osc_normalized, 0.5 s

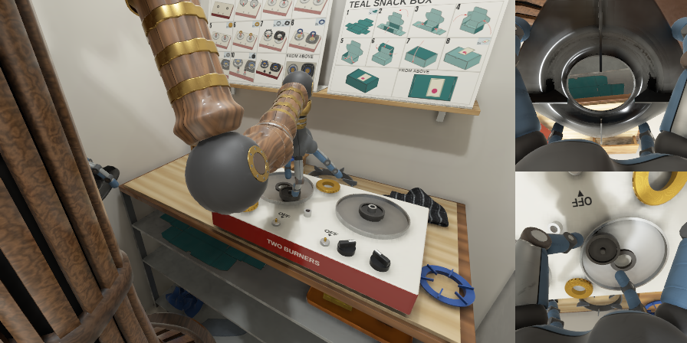R 323 -489 958, 0 0 -100, 98 21 0, 83, tips 0 -51 179, 146 0 157, 0 52 179, -147 0 157. L 219 165 945, 14 -10 -98, -17 98 -12, 195, tips 0 126 167, 127 0 167, 0 -127 167, -127 0 167. Base. Camera -374 -473 1362, 88 11 -47, 12 -99 -1

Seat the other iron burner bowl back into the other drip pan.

[0.003, 0.005, -0.019, 0.002, -0.003, -1.000, 0.14, 0.000, 0.000, 0.000, 0.000, 0.000, 0.000, 0.000, 0.000, 0.000, 0.000, 0.000, 0.000, 0.000, 0.000, 0.000, 0.000, 0.000, 0.000, -1.00, 0.000, 0.000, 0.000, 0.000, 0.000, 0.000, 0.000, 0.000, 0.000, 0.000, 0.006, 0.000, 0.000, 0.000, 0.000]
